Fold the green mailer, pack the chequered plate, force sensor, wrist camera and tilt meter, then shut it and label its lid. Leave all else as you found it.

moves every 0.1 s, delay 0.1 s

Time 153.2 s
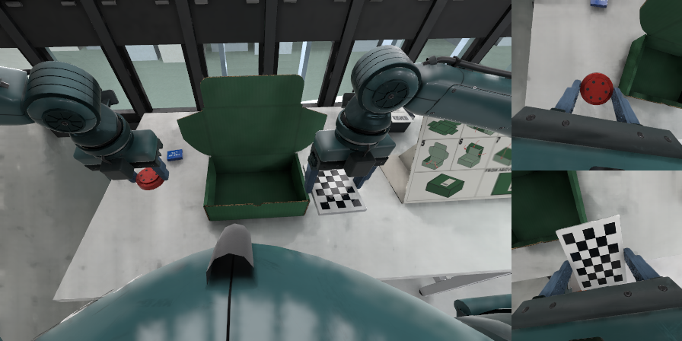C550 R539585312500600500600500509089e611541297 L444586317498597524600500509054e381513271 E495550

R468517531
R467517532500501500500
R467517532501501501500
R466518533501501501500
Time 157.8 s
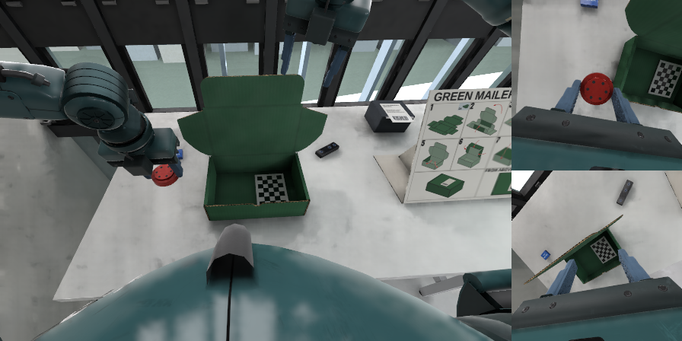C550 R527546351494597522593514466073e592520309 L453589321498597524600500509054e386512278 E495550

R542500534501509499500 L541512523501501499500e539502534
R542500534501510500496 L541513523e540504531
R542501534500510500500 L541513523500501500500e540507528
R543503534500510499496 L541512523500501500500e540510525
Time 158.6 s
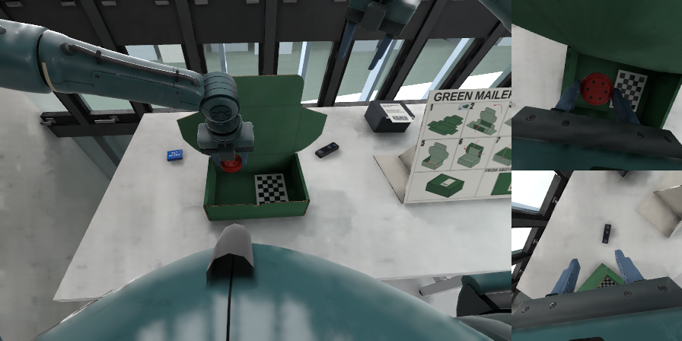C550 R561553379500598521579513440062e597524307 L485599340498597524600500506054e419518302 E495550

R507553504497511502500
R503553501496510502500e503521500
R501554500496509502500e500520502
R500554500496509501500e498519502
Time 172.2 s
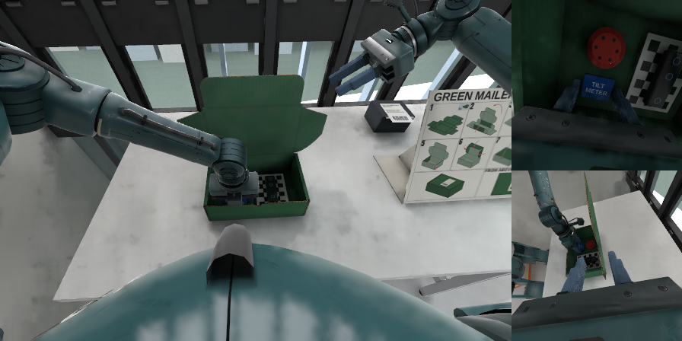C550 R544557360418557495494500600040e613545295 L487624325499599514600500506057e425529306 E495550

L497449500500501500500e488469490
L485454504503505500500
L472464508505509500500
L460475512508513500500
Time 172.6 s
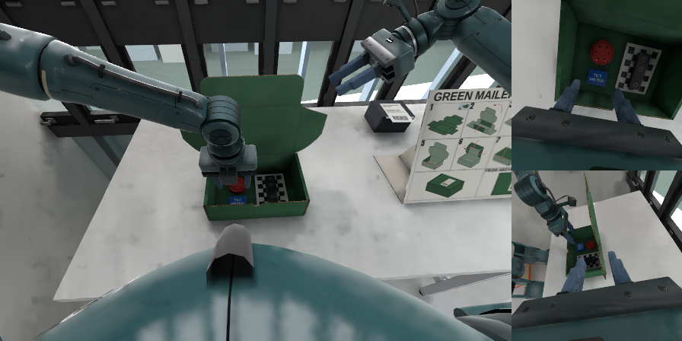C550 R544557360418557495494500600040e613545295 L485603326500599516600499503057e419516301 E495550

L452483515510515500500
L449487516510516499500e449497466
L449488516510517498500e450501461
L450487515510517498500
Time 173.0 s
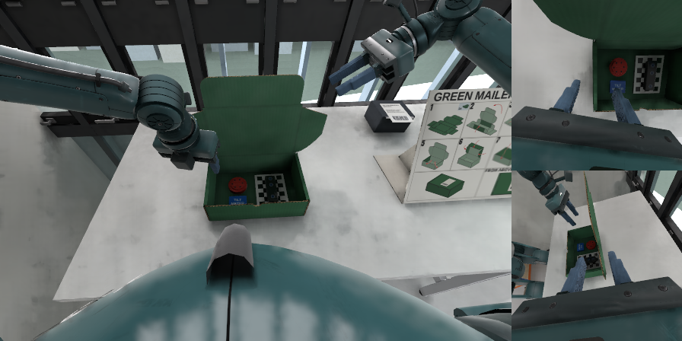C550 R544557360418557495494500600040e613545295 L466594331506596528598499482057e398512289 E495550

L451487515510517497500
L451487515510517496500
L450487516510517496500
L453486518510519495500
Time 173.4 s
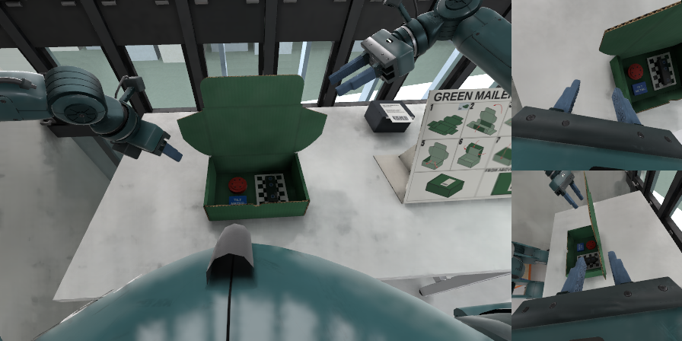C550 R544557360418557495494500600040e613545295 L444589338519590539591499458057e379518269 E495550

L460486523510521493500
L482488533511522492500
L505490542511523491500
L525493545509522491500
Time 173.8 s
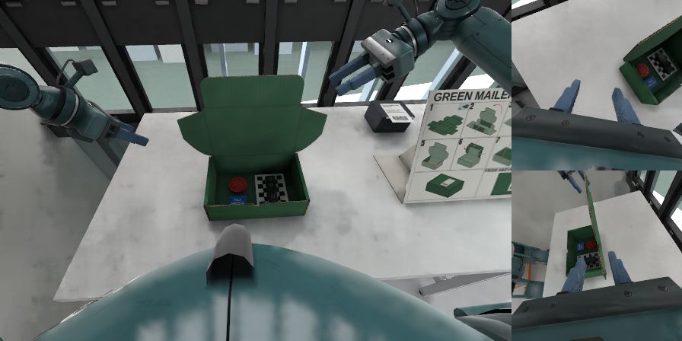C550 R544557360418557495494500600040e613545295 L428583348540580544574499433057e372526259 E495550

L533495543508519491500
L535496538506516492500
L531497532505513493500
L520498518503508496500
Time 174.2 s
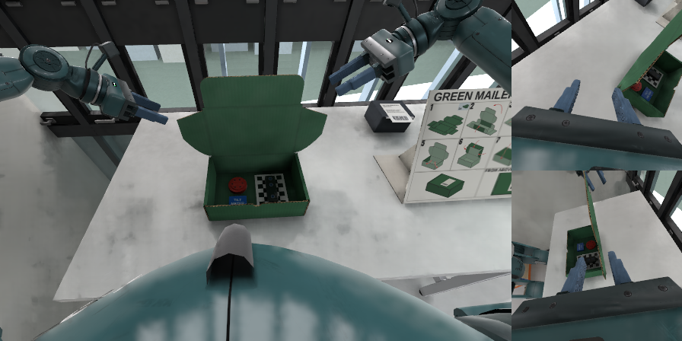C550 R544557360418558495494500600040e613545295 L440581366562569538553499415057e380532276 E495550

L507500506
hold
L500500499
R498502500
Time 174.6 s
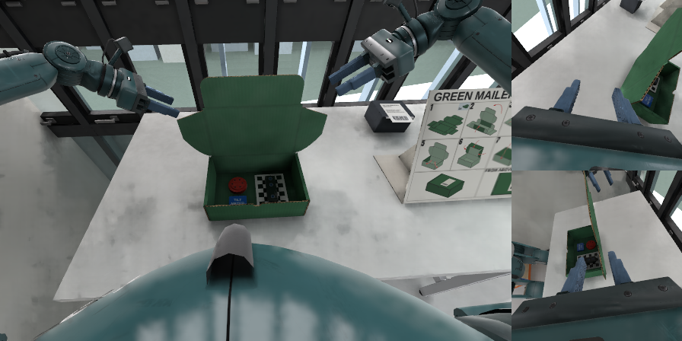C550 R544557360418557495494500600040e613545295 L445580371567566535546500411057e384535281 E495550

R488508500
R477516499
R471520498
R470521498e493506506
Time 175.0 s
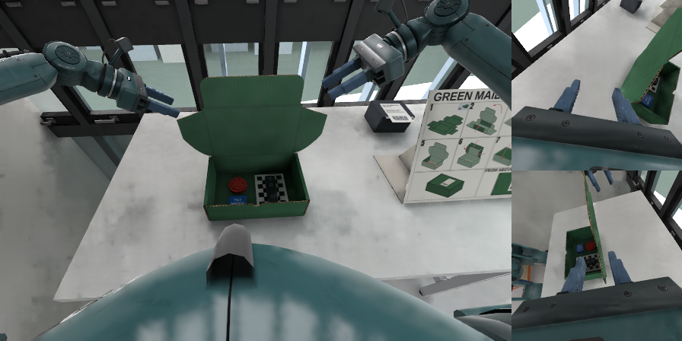C550 R539560360418557495494500600040e612546296 L445580371567566535547500411057e384535281 E495550

R471520498
R471520498
R472520498
R473518498
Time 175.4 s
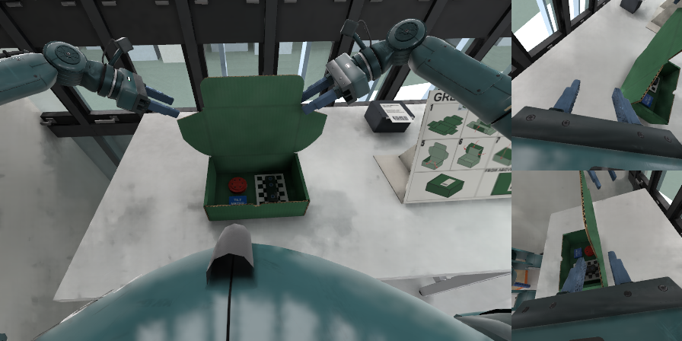C550 R526569359418558495494500600040e609550298 L445580371567566535547500411057e384535281 E495550

R484511499
R494504500
hold
R501500500500500500487
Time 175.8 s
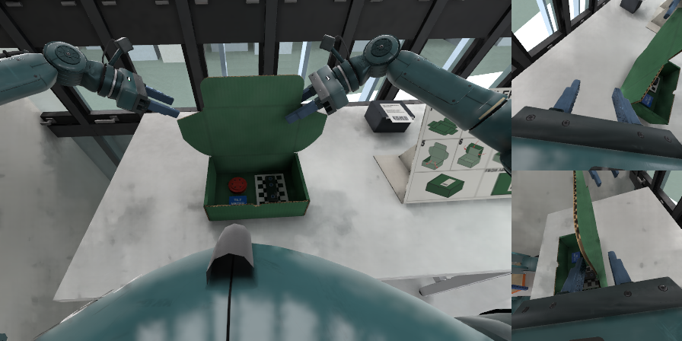C550 R519574359418558495494500600040e606552300 L445580371567566535547500411057e384535281 E495550

hold
hold
R500500500
R500500500500500500486
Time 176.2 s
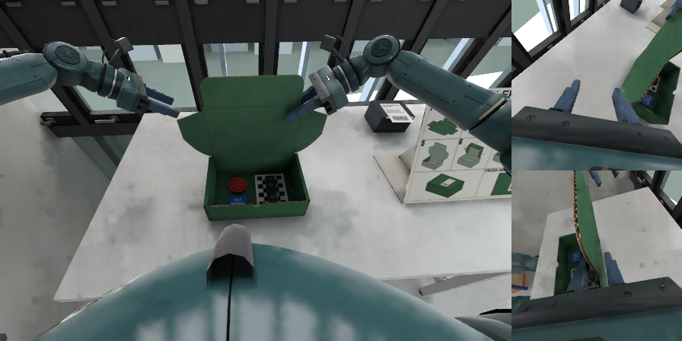C550 R519574359418558495494500600027e606552300 L445580371567566535547500411057e384535281 E495550

hold
hold
hold
R500500500500500500487 L502500500501500498500
